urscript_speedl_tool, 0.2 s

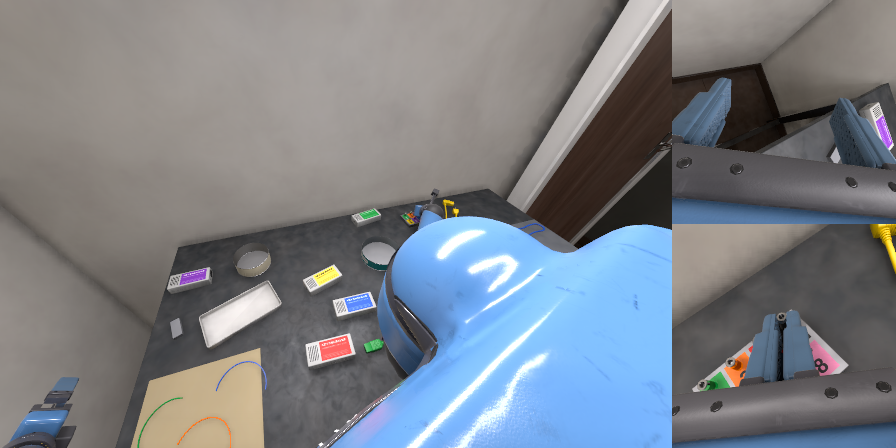R 408 659 845, 18 56 81, 98 0 -22, 8. L -557 564 84, -64 58 50, 26 -45 85, 94. Base. Head -46 41. Camera 694, 0 66 75, 100 0 0

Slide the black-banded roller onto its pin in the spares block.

speedl(in_tool([-0.002, -0.001, 0.002, 0.00, 0.00, 0.00]), a=5) # right
rq_move(193) # right
speedl(in_tool([0.000, 0.000, 0.000, 0.00, 0.00, 0.00]), a=5) # left
rq_move(0) # left
set_base([0.000, 0.000, 0.00])
set_head([0.00, 0.00])
